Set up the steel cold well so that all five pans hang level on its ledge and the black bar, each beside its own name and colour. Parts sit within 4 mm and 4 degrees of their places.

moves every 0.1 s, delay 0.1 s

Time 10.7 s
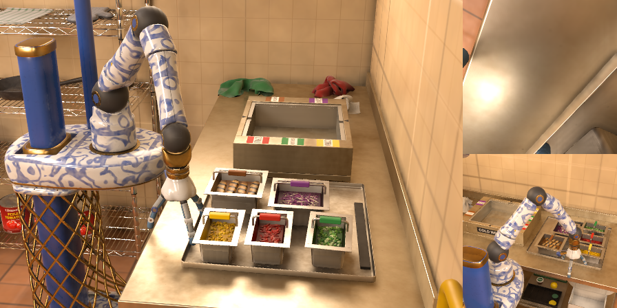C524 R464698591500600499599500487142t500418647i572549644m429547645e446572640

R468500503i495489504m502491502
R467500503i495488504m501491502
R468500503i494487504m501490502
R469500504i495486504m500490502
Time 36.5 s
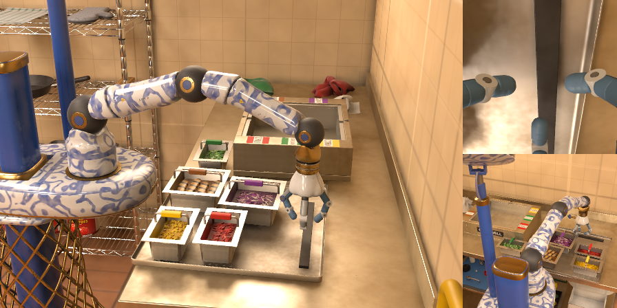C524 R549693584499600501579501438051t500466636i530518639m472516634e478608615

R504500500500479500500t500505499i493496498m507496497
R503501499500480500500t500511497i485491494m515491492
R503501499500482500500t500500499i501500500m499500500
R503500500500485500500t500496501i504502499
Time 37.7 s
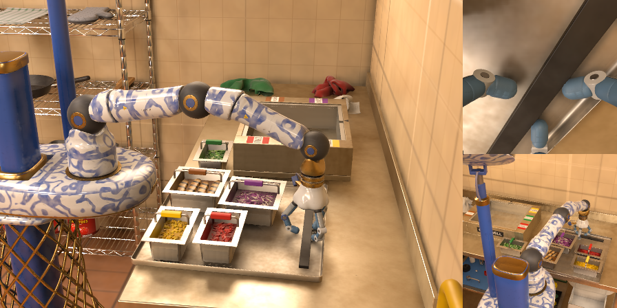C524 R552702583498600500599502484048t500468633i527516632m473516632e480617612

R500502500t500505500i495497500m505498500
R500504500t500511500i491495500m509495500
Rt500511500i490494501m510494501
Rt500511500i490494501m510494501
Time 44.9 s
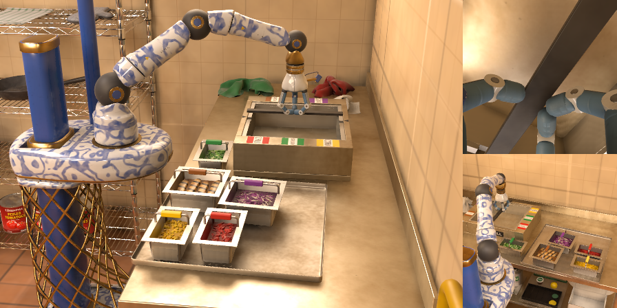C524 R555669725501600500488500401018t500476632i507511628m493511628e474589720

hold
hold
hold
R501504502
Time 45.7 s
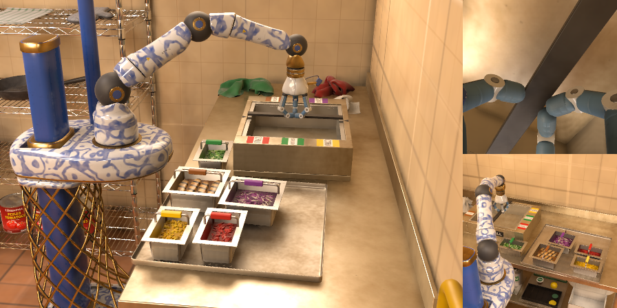C524 R556673726501600500487500401018t500476632i507511628m493511628e475591721

R500502500
hold
hold
R500503499
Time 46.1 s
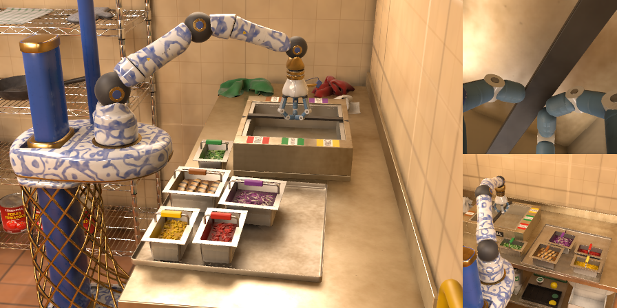C524 R556674726501600500487500401018t500476632i507511628m493512628e476592721

R500506498
R500508499
R500508500
hold
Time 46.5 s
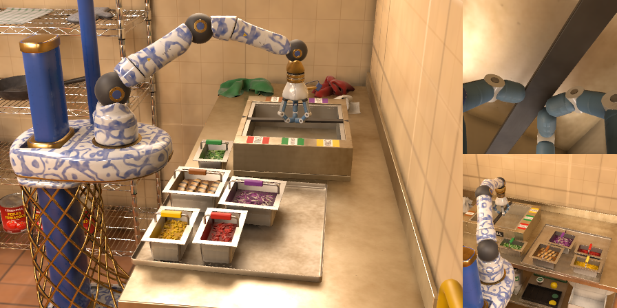C524 R556676726501600500487500401018t500476632i507511628m493511627e476593721

R500504500
hold
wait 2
R500504499500499501500
hold
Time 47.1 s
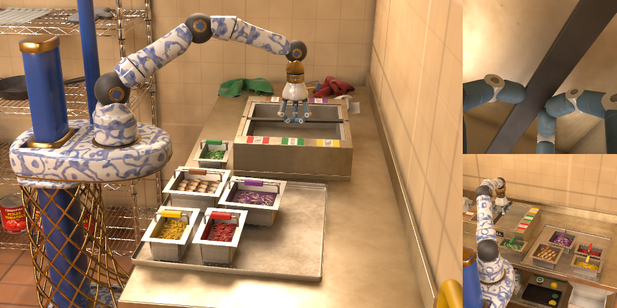C524 R556677726501600500487501401018t500476632i507511628m493511627e476593721

R500505499500500502500
R500505500
R500505502
R500504501
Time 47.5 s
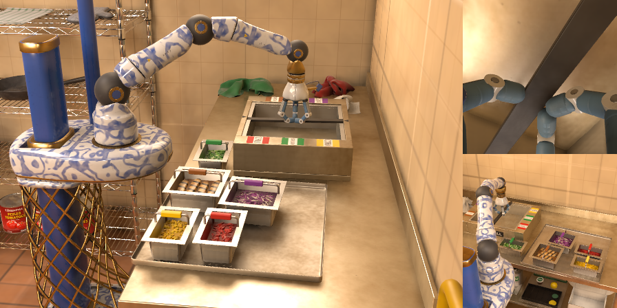C524 R556677726500600500487500401018t500476632i507512628m493512627e477594721

hold
R500505500
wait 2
R500500500
R500494500
R500487500
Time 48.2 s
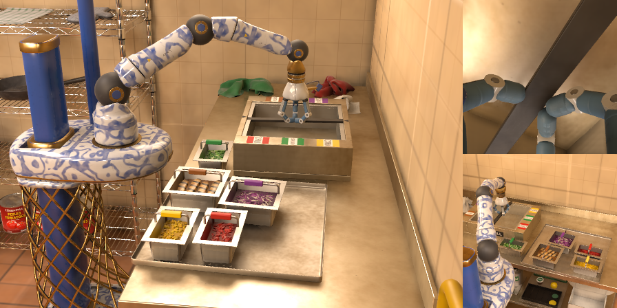C524 R556676726499600500487500401018t500477632i507512628m493512628e477594721

R499481499
R499482499
R500487500
R500493500
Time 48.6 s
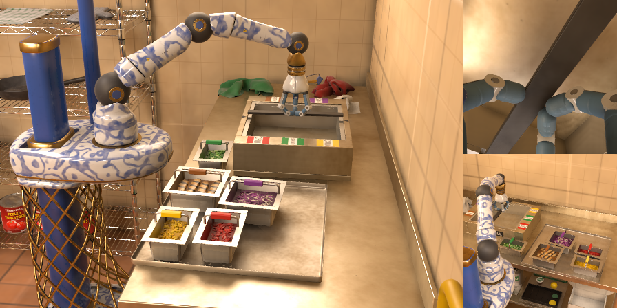C524 R556669726500600500487500401018t500477632i507512628m493512628e476591720

hold
hold
hold
R500505500
R500510501
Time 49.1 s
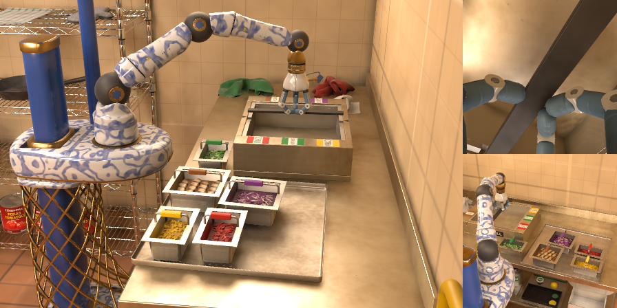C524 R556668726500600500487500401018t500477632i507512628m493512628e476591720

R500511501500500501500
R499510500
hold
R500501500
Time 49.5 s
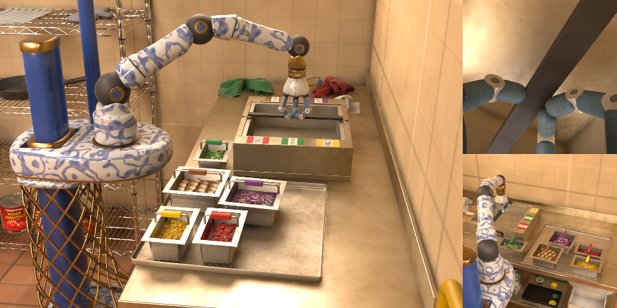C524 R556673726499600500487500401018t500477632i507512628m493512628e477593720

hold
hold
R499503500
R499507500
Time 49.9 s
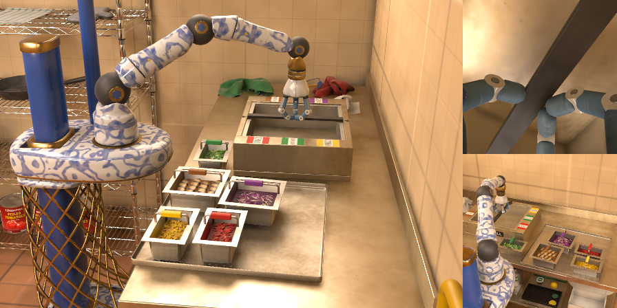C524 R556674726499600500487500401018t500477632i507512628m493512628e477593721

R500509500
R500508500
R500504500
hold
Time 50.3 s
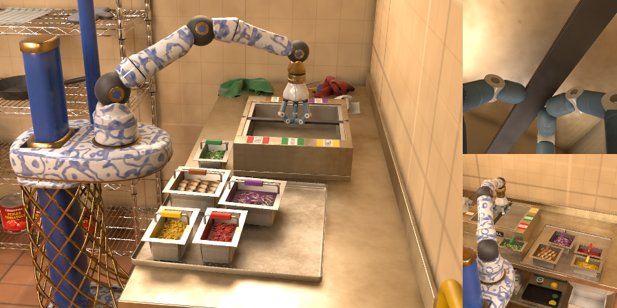C524 R556677726499600500487500401018t500476632i507512628m493512628e477594721

hold
R500501500t500510496i493492494m507493495
Rt500504504i505501509m494501510
Rt500473517i532517522m468517522
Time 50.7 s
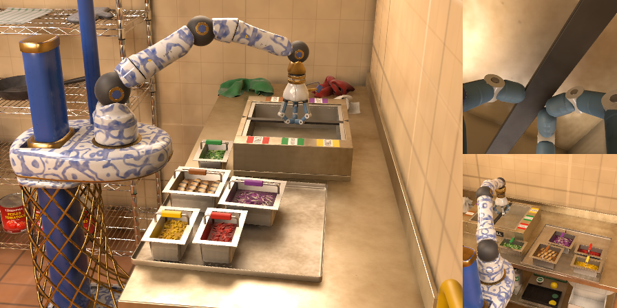C524 R556677726499600500487500401018t500476633i507512628m493512628e478594721

Rt500452515i550523521m451523522
R500502499t500449508i556525509m444525509
Rt500467499i538516498m462516498
Rt500484497i521509495m479509495
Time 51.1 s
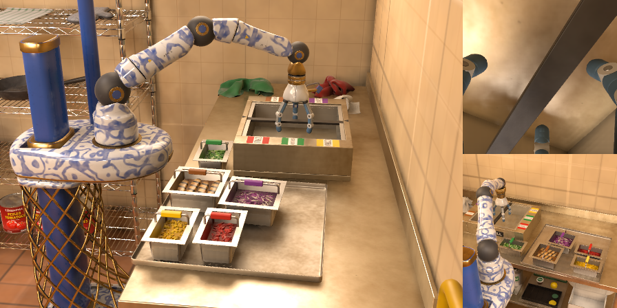C524 R556678726499600500487500401121t500429649i557535650m443535650e478595721

hold
hold
R500489500t500507500i495497500m505497500
R499479499t500513500i490494500m510494500
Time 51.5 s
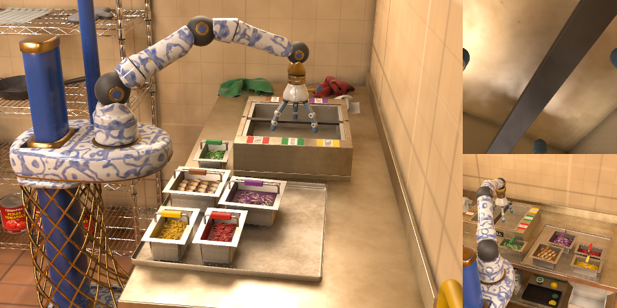C524 R556677726499600500487500401142t500419647i570541646m430541646e478595721

R495474492t500513500i490494500m510494500
R490474484t500509500i491495500m509494500
R482481471500501499500t500505500i490494500m510494500
R476489459500501498500t500504500i490494500m510494500
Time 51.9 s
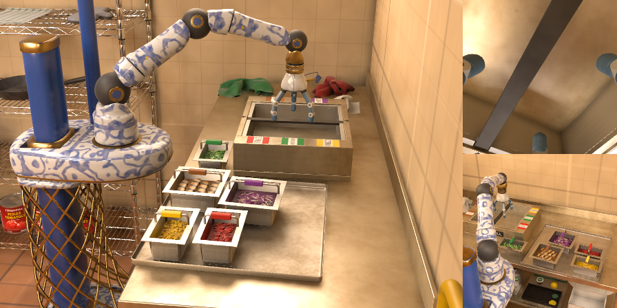C524 R553667721499600501487500401117t500434647i558533647m442533647e474588719

R474495455500500498500t500504500i490495500m510495500
R474499455499500498500t500506500i490494500m510494500
R474500455499500498500t500508500i490494500m510494500
R473500454499500498500t500508500i490494500m510494500
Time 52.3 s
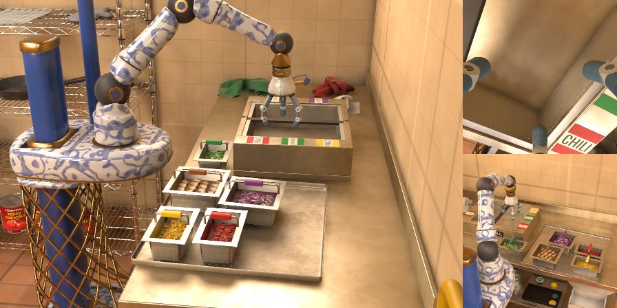C524 R541665701503600500487501401095t500440647i546527647m454526647e464575712

R473500453499501499500t500509500i490494500m510494500
R473500454499501499500t500508500i490494500m510494500
R474500455499500498500t500508500i490494500m510494500
R474499455499500498500t500510500i495497500m505497500
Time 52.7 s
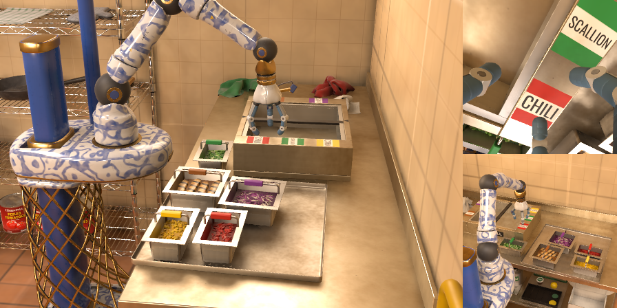C524 R528665678507600500486501401067t500451647i533519647m467519647e455565702

R473499454499501498500t500512500i496498500m504498500
R473500454t500513500
R473500455499500499500t500503498i493496498m506496498
R474500454499500498500t500510496i484491494m515491494
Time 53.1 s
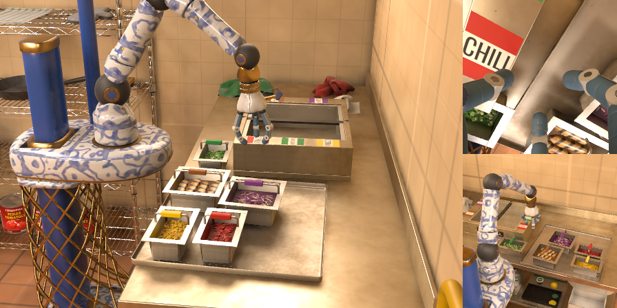C524 R517665660509600499486500401053t500464647i529517647m471517647e450562696

R474499454499501498500t500502500i500501500m499500500
R473500455499501498500t500502501i505503501
R473500455499500498500i508505503m492505503
R473500454499500498500i504502501
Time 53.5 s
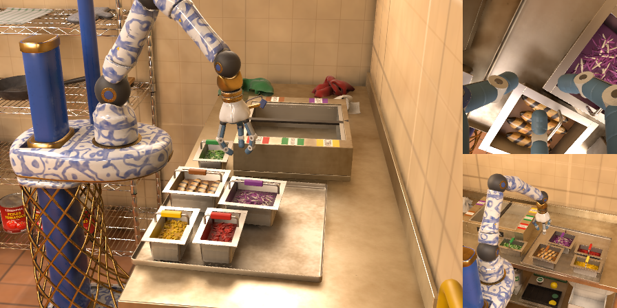C524 R506665640513599498485500401047t500467646i526515646m473515646e446560688

R473500454499500498500
R474500454499501498500
R474500455499501498500
R473499455499500498500
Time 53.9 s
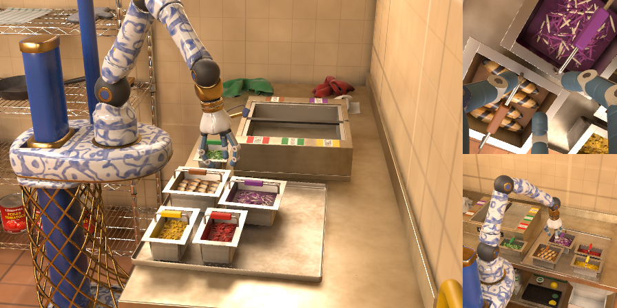C524 R494665620516599498485500401050t500467646i528517646m472516647e444560680

R473499454499500498500
R473500454499500498500
R473500455499500498500
R473500455499501498500
